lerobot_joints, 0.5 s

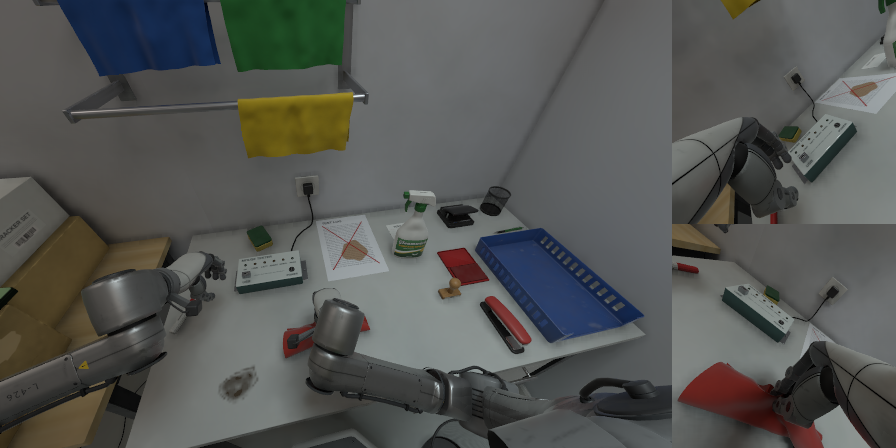R joints 13 17 -60 127 -13 -102 61, 431 -44 786, -1 -1 -100, 100 1 -1, 0, tips 17 42 134, 27 54 136, 7 53 135, -11 58 129. L joints 27 62 -53 141 14 -72 66, 518 205 900, 17 -4 -98, -95 25 -17, 33, tips 15 -26 134, 25 -76 135, 7 -76 135, -11 -76 131. Torso joints 709. Base. Head -11 43. Camera 135 -15 1413, 72 -15 -68, -20 -98 0
{"right_j1.pos": 13.4, "right_j2.pos": 17.5, "right_j3.pos": -60.0, "right_j4.pos": 127.3, "right_j5.pos": -13.5, "right_j6.pos": -102.1, "right_j7.pos": 61.3, "right_grip.pos": 0, "right_thumb_x.pos": 17.1, "right_thumb_y.pos": 41.5, "right_thumb_z.pos": 133.6, "right_index_x.pos": 26.8, "right_index_y.pos": 54.1, "right_index_z.pos": 135.7, "right_middle_x.pos": 6.6, "right_middle_y.pos": 53.1, "right_middle_z.pos": 135.0, "right_ring_x.pos": -11.0, "right_ring_y.pos": 57.8, "right_ring_z.pos": 129.4, "left_j1.pos": 26.6, "left_j2.pos": 62.0, "left_j3.pos": -52.6, "left_j4.pos": 141.0, "left_j5.pos": 14.3, "left_j6.pos": -71.8, "left_j7.pos": 66.1, "left_grip.pos": 32, "left_thumb_x.pos": 14.6, "left_thumb_y.pos": -26.3, "left_thumb_z.pos": 133.6, "left_index_x.pos": 25.1, "left_index_y.pos": -75.8, "left_index_z.pos": 135.1, "left_middle_x.pos": 6.8, "left_middle_y.pos": -75.6, "left_middle_z.pos": 135.1, "left_ring_x.pos": -11.2, "left_ring_y.pos": -76.1, "left_ring_z.pos": 131.4, "t1.pos": 708.7, "forward.pos": 0.0, "left.pos": 0.0, "turn_left.pos": 0.0, "pan.pos": -11.5, "tilt.pos": 42.9}

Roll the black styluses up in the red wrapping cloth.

{"right_j1.pos": 13.0, "right_j2.pos": 17.9, "right_j3.pos": -59.7, "right_j4.pos": 124.2, "right_j5.pos": -13.4, "right_j6.pos": -98.4, "right_j7.pos": 61.8, "right_grip.pos": 0, "right_thumb_x.pos": 20.1, "right_thumb_y.pos": 70.4, "right_thumb_z.pos": 120.7, "right_index_x.pos": 19.8, "right_index_y.pos": 35.6, "right_index_z.pos": 127.8, "right_middle_x.pos": 5.8, "right_middle_y.pos": 44.4, "right_middle_z.pos": 130.7, "right_ring_x.pos": -11.0, "right_ring_y.pos": 57.6, "right_ring_z.pos": 129.3, "left_j1.pos": 26.6, "left_j2.pos": 62.0, "left_j3.pos": -52.5, "left_j4.pos": 141.0, "left_j5.pos": 14.3, "left_j6.pos": -71.8, "left_j7.pos": 66.1, "left_grip.pos": 32, "left_thumb_x.pos": 14.8, "left_thumb_y.pos": -26.1, "left_thumb_z.pos": 133.6, "left_index_x.pos": 25.1, "left_index_y.pos": -76.1, "left_index_z.pos": 135.1, "left_middle_x.pos": 6.7, "left_middle_y.pos": -75.3, "left_middle_z.pos": 135.0, "left_ring_x.pos": -11.2, "left_ring_y.pos": -76.2, "left_ring_z.pos": 131.3, "t1.pos": 708.7, "forward.pos": -0.1, "left.pos": 0.0, "turn_left.pos": 0.0, "pan.pos": -11.5, "tilt.pos": 42.9}
